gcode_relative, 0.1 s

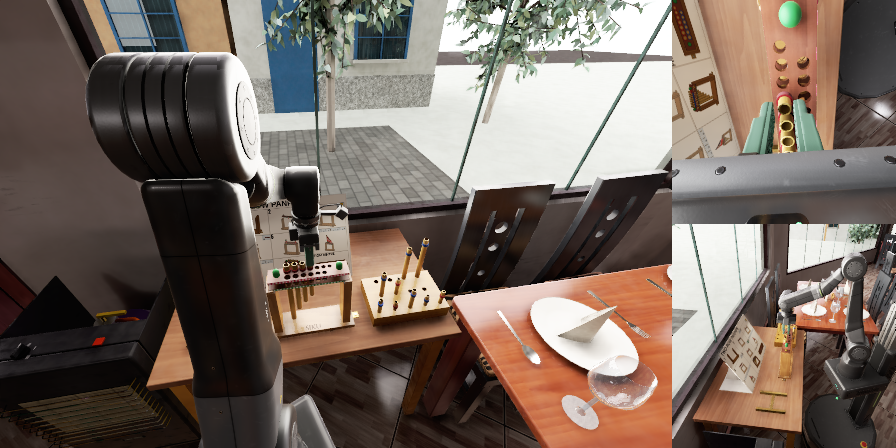R 399 -253 269, 0 1 -100, -94 35 0, 19. Base. Camera -93 -46 766, 70 -41 -59, -51 -86 0

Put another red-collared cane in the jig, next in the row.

G91 G1 X-2.6 Y-7.9 Z15.9 A-0.2 B-0.3 C0.0 S23.6
